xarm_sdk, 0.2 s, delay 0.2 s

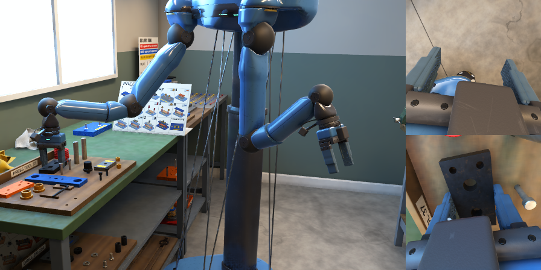R 618 -317 885, 0 0 -100, -69 72 0, 58. L 50 554 998, -4 39 -92, 100 9 0, 94. Base. Camera 1129 1133 1376, -64 -73 -24, -75 66 2
right.set_servo_cartesian([618.1, -317.0, 884.8, 179.7, 0.1, -136.4])
right.set_gripper_position(522)
left.set_servo_cartesian([49.7, 553.9, 997.8, -179.8, -23.3, 94.8])
left.set_gripper_position(850)
base.move(0.0, 0.0, 0.0)

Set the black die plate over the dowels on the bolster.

right.set_servo_cartesian([618.2, -317.5, 894.4, 179.8, 0.1, -136.3])
right.set_gripper_position(432)
base.move(0.1, 0.0, 0.0)
